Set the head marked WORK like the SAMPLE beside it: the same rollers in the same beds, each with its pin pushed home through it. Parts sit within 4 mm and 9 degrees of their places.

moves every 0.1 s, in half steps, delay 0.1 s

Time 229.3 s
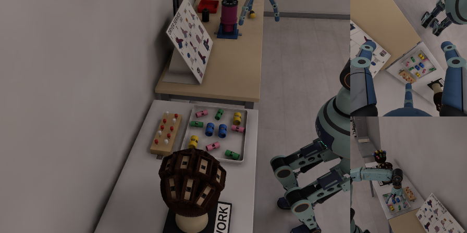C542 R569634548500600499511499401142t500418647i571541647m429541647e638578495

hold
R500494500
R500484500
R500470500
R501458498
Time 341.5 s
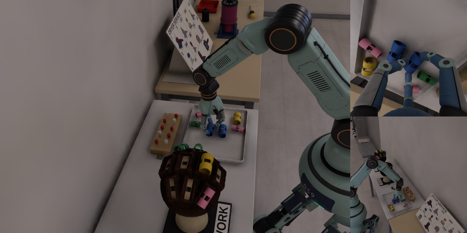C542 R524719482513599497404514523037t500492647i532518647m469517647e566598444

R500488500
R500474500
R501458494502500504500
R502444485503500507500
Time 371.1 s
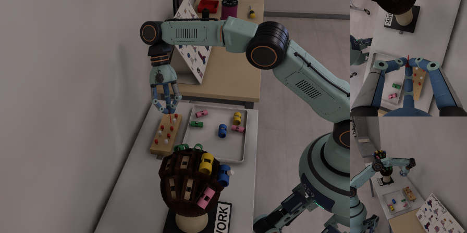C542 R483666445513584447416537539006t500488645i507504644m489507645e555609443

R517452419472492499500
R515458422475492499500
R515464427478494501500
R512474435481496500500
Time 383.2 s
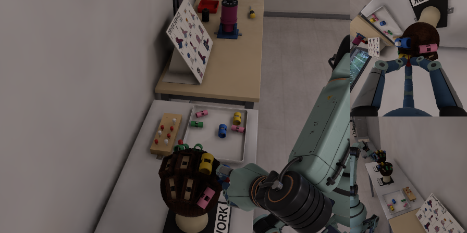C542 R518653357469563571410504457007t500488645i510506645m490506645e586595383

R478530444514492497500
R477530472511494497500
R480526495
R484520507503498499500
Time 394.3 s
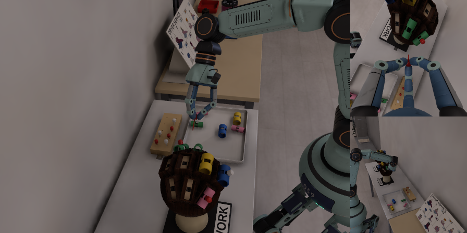C542 R505652420477578442403490524007t500489645i510505646m489506645e597580421

R515488453491496504500
R506502464493498503500
R500508477
R498510487
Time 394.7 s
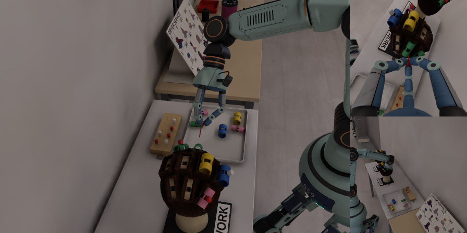C542 R507651412476575438403488522007t500489645i510505646m489506645e600579419

R497506493
hold
hold
hold
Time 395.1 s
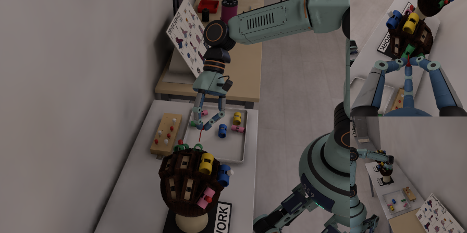C542 R507652411477575438403488522007t500489645i510505646m489506645e600579419

hold
R496510495
R493518489503500499500
R492522483
R493520481
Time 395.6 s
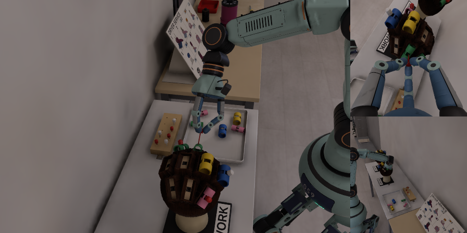C542 R506655409477576439403488522007t500489645i510505646m489506645e599579419

R494520482
R495518485i475486481
R495516485t500513493i481490487m518489488
R495518485t500515492i479488486m520488486
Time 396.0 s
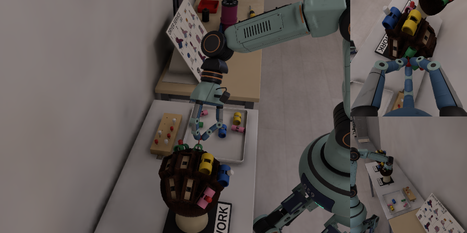C542 R505658406477576439403488522007t500489645i510505645m489506645e598579419

R492518486t500517490i477487483m523487483
R493516489t500520488i474486480m526486480
R495512492m525486481
hold
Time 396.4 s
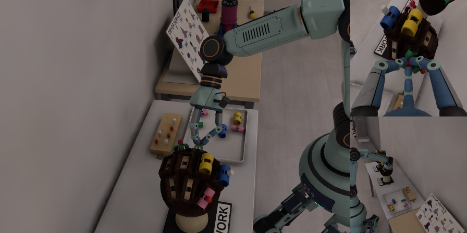C542 R505660404477576439403488522007t500489645i510505645m490506645e597580419

R498504496
R498502499
R497502501
hold
hold
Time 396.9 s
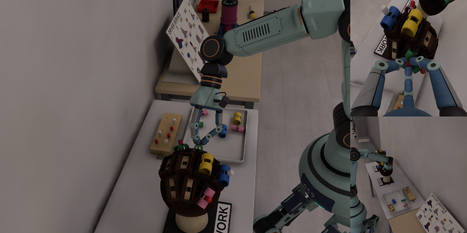C542 R505660404477576439403488522007t500488645i510505645m490506645e597580419

hold
R497500501t500511495i486493492m514492492
R499498502t500501500i499500500m501500500
Rt500498500i502501500m498501500
Rt500497499i503502499m497502499
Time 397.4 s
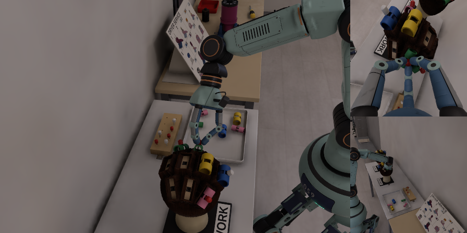C542 R505659405477576439403488522010t500486646i511506646m488506646e597580419

Rt500498499m498501499
R499498502i501501500m499501500
R502492508
R505484515
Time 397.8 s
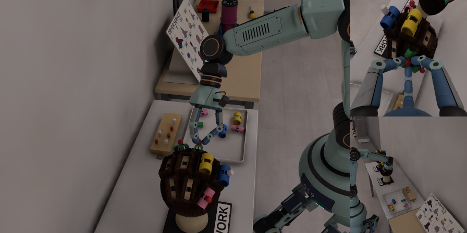C542 R505658406477576439403488522015t500484645i513507646m486508645e597579419

R506480525503500499500
R502484534506500499500t500499501i502501501m499501501
R492500544508502495500t500498501i503502501m498501501
R481518554511504493500t500498501m498501501
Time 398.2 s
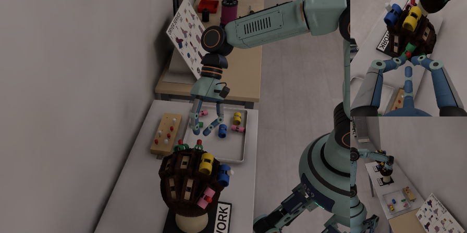C542 R505656413478578442403489523017t500483646i515508646m485508646e597580420

R470536559515504491500t500498501
R463550567519506488500i501501500
R459558566523508486500
R458562568526510485500
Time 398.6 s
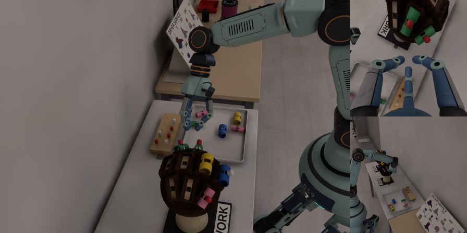C542 R498667427483587454403495525021t500482647i516509647m484509646e585584425

R457566565527510486500
R457568563528508489500
R458570561528508489500m499501500
R458570561528510489500
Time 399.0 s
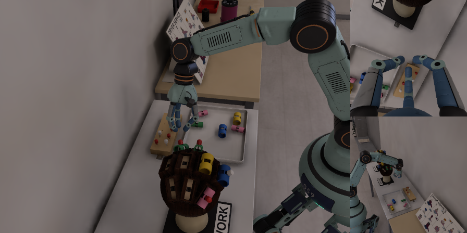C542 R488684444491597476405499531021t500481647i516509647m484509646e572592430

R457570558526510488500
R458572556525510490500
R463572552523508493500
R468566544520508494500
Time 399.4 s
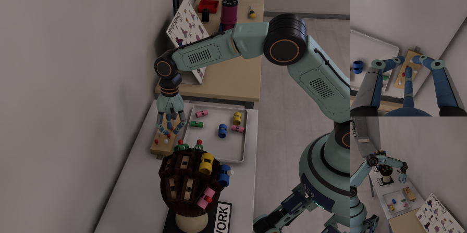C542 R480698455497600491407500537022t500481647i516509647m483510646e559603434

R477558530515506495500
R483556520511504497500
R491550511
R498542503
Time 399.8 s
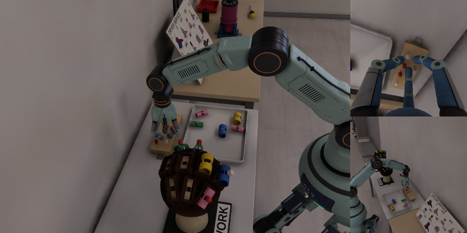C542 R476710460500600500408500540022t500481647i516509647m483510646e552610436

R500530500
R501520498
hold
R500502500
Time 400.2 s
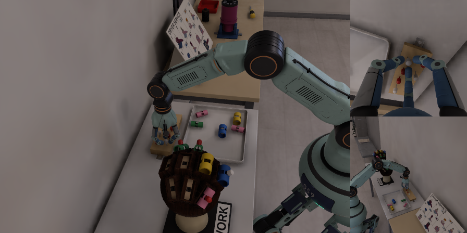C542 R476715460500600500408500540022t500481647i516509647m483510646e551612436

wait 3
Rt500505500i496498500m504498500
R501500503
Rt500505500i496498500m504498500
Rt500504500i496498500m504498500
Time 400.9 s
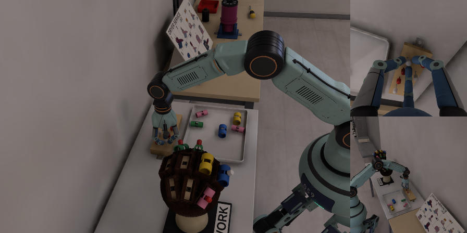C542 R476715461500600500408500540013t500486647i513508647m487508646e551612436

Ri496498500m504498500
Rt500504498i496497498m503498498
Rt500510494i488492492m511493493
R500500500t500513493i485490490m514492491
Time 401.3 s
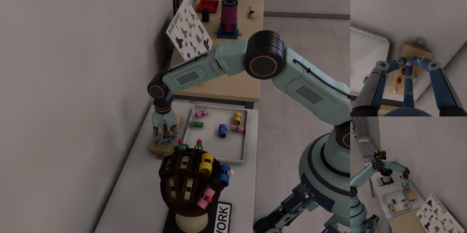C542 R476715461500600500408500540010t500488647i512507647m489507646e551612436

R500490500t500511495i487492492m512493493
R500474500t500510495
R500456500
R501442498m511494494
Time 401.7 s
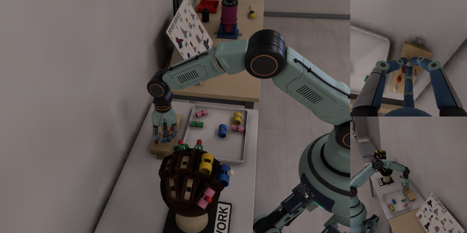C542 R476711461500600500408500540008t500489646i511507646m489506645e552610436

R511426493501498503500
R524416484501496506500
R536412473501496506500
R544414463503496507500
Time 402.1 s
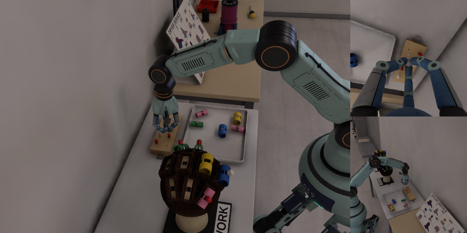C542 R481691457496600500408496538008t500489646i511507646m489506645e562599432

R549422455503496507500
R553426448500496507500
R555430445500496507500t500512493i486490490m513493492
R556432440502496508500t500513493i484489489m515492491
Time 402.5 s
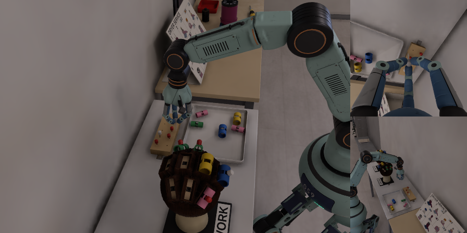C542 R492675446489599502407489535008t500489646i511507646m489506645e580587424

R552436435502494508500t500514492i483489488m516491490
R549440432502494508500i482488487m516490489
R549442429502496508500m517490489
R549442424502496508500t500515492
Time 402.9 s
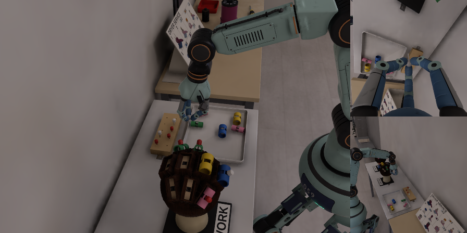C542 R502662433483598503407482531007t500489646i511506646m490506645e599579417

R543446423503494507500i481488487
R539448421503494507500t500513493i483489489m515492491
R535448416502496508500t500515492i481488487m517491489
R533450412500496507500
